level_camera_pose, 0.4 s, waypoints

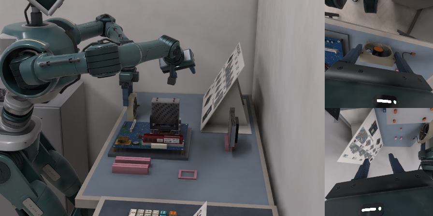R 77 454 1677, 28 60 75, -95 28 14, 55. L -136 628 1899, 0 100 0, 11 0 99, 91. Base. Camera 708, 0 33 94, 100 0 0
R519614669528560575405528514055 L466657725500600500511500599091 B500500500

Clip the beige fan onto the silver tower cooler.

R519614669528560575405528514026 L466648725500600500511500599081
